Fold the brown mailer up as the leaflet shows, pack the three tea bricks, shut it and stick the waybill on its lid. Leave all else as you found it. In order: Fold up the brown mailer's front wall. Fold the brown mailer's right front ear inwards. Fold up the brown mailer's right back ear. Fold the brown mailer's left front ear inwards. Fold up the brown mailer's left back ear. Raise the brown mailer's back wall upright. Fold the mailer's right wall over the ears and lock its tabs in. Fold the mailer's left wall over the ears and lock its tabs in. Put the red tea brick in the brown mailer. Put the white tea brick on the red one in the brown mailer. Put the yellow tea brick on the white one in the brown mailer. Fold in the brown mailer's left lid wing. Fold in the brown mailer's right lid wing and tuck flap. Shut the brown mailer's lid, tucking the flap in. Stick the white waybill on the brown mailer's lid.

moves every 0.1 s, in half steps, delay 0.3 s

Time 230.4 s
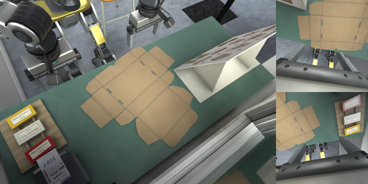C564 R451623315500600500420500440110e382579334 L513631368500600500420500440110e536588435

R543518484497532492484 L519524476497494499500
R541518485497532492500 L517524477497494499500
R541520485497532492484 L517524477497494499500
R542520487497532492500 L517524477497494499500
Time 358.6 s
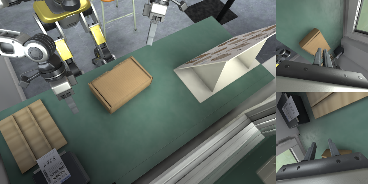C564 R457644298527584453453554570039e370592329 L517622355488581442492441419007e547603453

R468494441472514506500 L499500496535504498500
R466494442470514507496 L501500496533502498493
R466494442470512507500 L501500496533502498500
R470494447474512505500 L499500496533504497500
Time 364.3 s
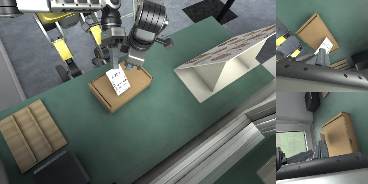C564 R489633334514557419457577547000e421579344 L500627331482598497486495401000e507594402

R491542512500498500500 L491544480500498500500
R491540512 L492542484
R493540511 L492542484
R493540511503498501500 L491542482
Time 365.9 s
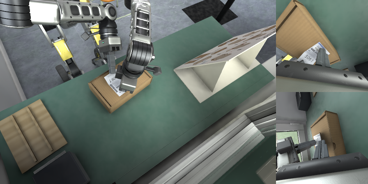C564 R486649338516557420456577546000e425586343 L497651323483598496488494401000e503606397

R500492500
R500490500
R496492506 L502512499
R492490524
R489484545 L502510499
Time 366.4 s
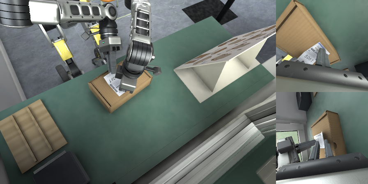C564 R486648338516558420456577546016e425586343 L497651323483598496488494401000e504606397

R486476554e510472526 L502498499
R487468552e505452537 L499486503
R487460545e499448539 L487486516
R489458540e495448540 L472496529
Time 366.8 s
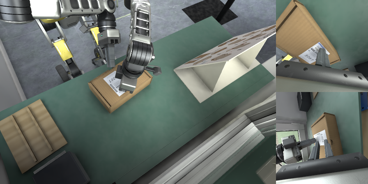C564 R484645345516558420456577547016e426584345 L497651323482598497488495401000e503606397

R490456538e491450539 L477514523
R490454536e486448543 L491522510
R492468524e489462534 L498518501
Re495484515
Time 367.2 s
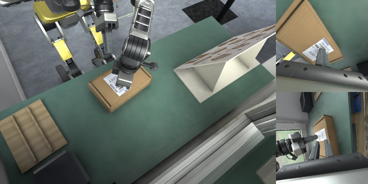C564 R481636355516558420456577546016e426573353 L493650327483598497488495401000e509605400

R500500500 L500502500
L501488502
L488486515
L472494529
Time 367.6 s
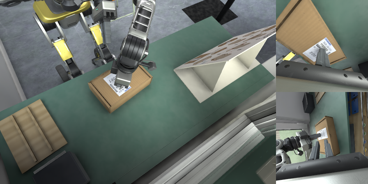C564 R480631359515558420456577547016e424566360 L493652328483598496488494401000e511606401

L475512526
L490524512
L498520501e503504501
hold
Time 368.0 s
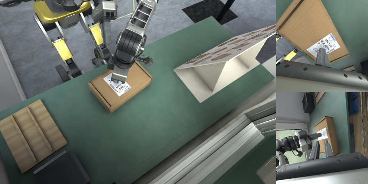C564 R480631359515558420456577547016e424566360 L489650332483598497488495401000e514606403

L502502499
L500488500
L488486513
L470494530
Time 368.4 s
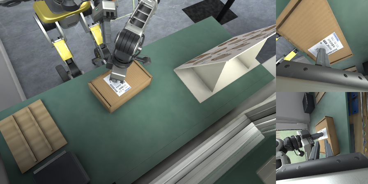C564 R480631359515558420456577547016e424566360 L489652332483598496488494401000e516606404

L475512526
L491524510
L498520501
hold
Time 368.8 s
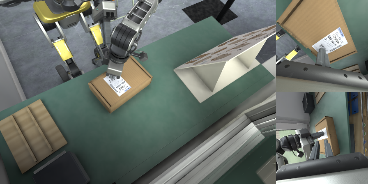C564 R480631359515558420456577547016e424566360 L485651336483598497488495401000e518605405

hold
R476494494500500500510 L509478501501500502510
R453486487500500500519 L519444506501500502517e503468509
R443480483 L532426523500500500500
R448478479500500500508 L542436540500500500514
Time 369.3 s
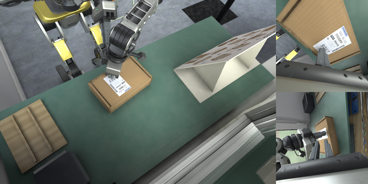C564 R480631359515558420456577547016e424566360 L484652337483598496488494401000e519606406

R452478473 L549446548
R452476468500500500508 L550448550500500500515
R453476466 L550448550
R456476467500500500509 L550448550502500499514
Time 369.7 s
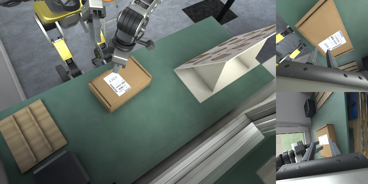C564 R469627355516558420456577546043e414562355 L491639342482598496488494401031e523600411

R456476467 L550448550e525476544
R457476469 L545452547e521478541
R473486480 L527470528e511488526
L510492509
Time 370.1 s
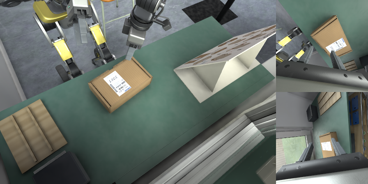C564 R459622348516558420456577546060e399561350 L502628353482598496488494401060e531596421

hold
hold
hold
hold
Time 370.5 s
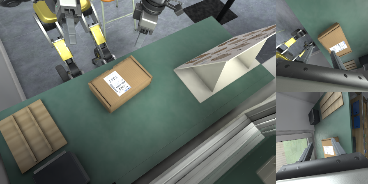C564 R453618344516558420456577546060e390562347 L508621359482598497488495401060e534593427

hold
L497500499
hold
hold
hold
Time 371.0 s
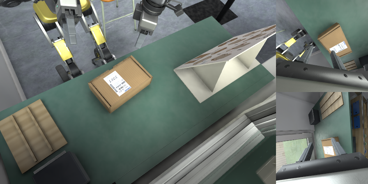C564 R453618344516557420456577546060e390562347 L508621359482598497488495401060e534593427

hold
hold
hold
hold
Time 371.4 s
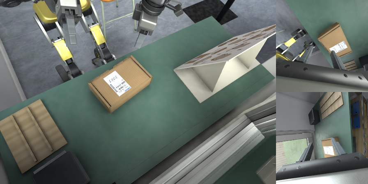C564 R453618344516557420456577546060e390562347 L508621359482598497488495401060e534593426

hold
hold
hold
hold
